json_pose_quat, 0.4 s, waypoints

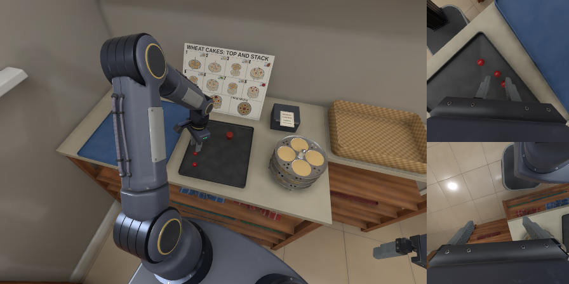R 243 -314 266, 0 0 -100, 0 100 0, 110. L 425 315 60, -15 9 -99, 52 85 0, 32. Base. Head 27 54. Camera 37 33 739, 52 27 -81, 45 -89 0
{"right": {"position": [0.243, -0.314, 0.266], "rotation": [0.001, 0.000, -1.000, 0.000], "gripper": 0.110}, "left": {"position": [0.425, 0.315, 0.060], "rotation": [0.082, -0.269, -0.960, -0.022], "gripper": 0.032}, "base": [0.000, 0.000, 0.000], "head": [0.471, 0.942]}

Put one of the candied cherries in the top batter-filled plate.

{"left": {"position": [0.421, 0.316, 0.043], "gripper": 0.028}}
